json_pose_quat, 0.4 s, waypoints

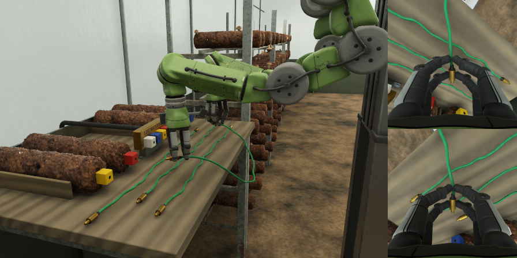R 454 -259 61, -5 3 -100, 53 85 0, 0, tips 19 -6 147, 18 9 148, -18 12 146, -18 -11 146. L 452 189 72, -4 -1 -100, -51 86 1, 1, tips 19 7 146, 18 -10 147, -18 -12 146, -18 11 145. Base. Camera 126 979 400, 32 -91 -28, -94 -33 -3
{"right": {"position": [0.454, -0.259, 0.061], "rotation": [0.026, -0.275, -0.961, -0.008], "gripper": 0.000, "thumb": [0.019, -0.006, 0.147], "index": [0.018, 0.009, 0.148], "middle": [-0.018, 0.012, 0.146], "ring": [-0.018, -0.011, 0.146]}, "left": {"position": [0.452, 0.189, 0.072], "rotation": [0.019, 0.267, -0.963, 0.001], "gripper": 0.001, "thumb": [0.019, 0.007, 0.146], "index": [0.018, -0.010, 0.147], "middle": [-0.018, -0.012, 0.146], "ring": [-0.018, 0.011, 0.145]}, "base": [0.000, 0.000, 0.000]}

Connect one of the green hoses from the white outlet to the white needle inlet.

{"right": {"position": [0.494, -0.219, 0.060], "rotation": [0.026, -0.035, -0.999, -0.003], "thumb": [0.019, 0.036, 0.111], "index": [0.018, -0.047, 0.090], "middle": [-0.018, -0.042, 0.096], "ring": [-0.018, 0.041, 0.096]}, "left": {"position": [0.493, 0.098, 0.072], "rotation": [0.019, 0.020, -1.000, 0.001], "gripper": 0.000, "thumb": [0.018, -0.034, 0.112], "index": [0.018, 0.045, 0.092], "middle": [-0.018, 0.040, 0.097], "ring": [-0.018, -0.040, 0.097]}}
